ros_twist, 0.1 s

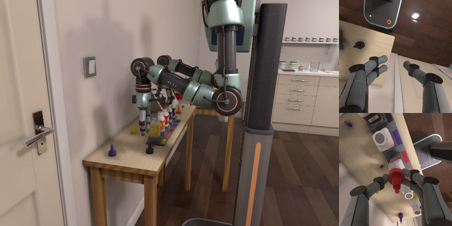R 376 -219 165, 0 0 -100, -92 39 0, 25, tips 0 -22 145, 12 20 147, -12 21 146. L 327 254 183, 0 0 -100, -22 98 0, 34, tips 0 26 145, 12 -25 146, -12 -25 146. Base. Camera 24 1097 513, 23 -93 -28, -97 -24 2

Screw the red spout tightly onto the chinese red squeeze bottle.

right_twist: {linear: {x: -0.008, y: 0.001, z: 0.003}, angular: {x: 0.00, y: 0.00, z: 0.00}}
right_gripper: {position: 0.010}
right_thumb: {thumb_x: 0.000, thumb_y: 0.000, thumb_z: 0.000}
right_index: {index_x: 0.000, index_y: 0.000, index_z: 0.000}
right_middle: {middle_x: 0.000, middle_y: 0.000, middle_z: 0.000}
left_twist: {linear: {x: 0.004, y: 0.000, z: -0.002}, angular: {x: 0.00, y: 0.00, z: 0.00}}
left_gripper: {position: 0.034}
left_thumb: {thumb_x: 0.000, thumb_y: 0.000, thumb_z: 0.000}
left_index: {index_x: 0.000, index_y: 0.000, index_z: 0.000}
left_middle: {middle_x: 0.000, middle_y: 0.000, middle_z: 0.000}
cmd_vel: {linear: {x: 0.000, y: 0.000}, angular: {z: 0.00}}
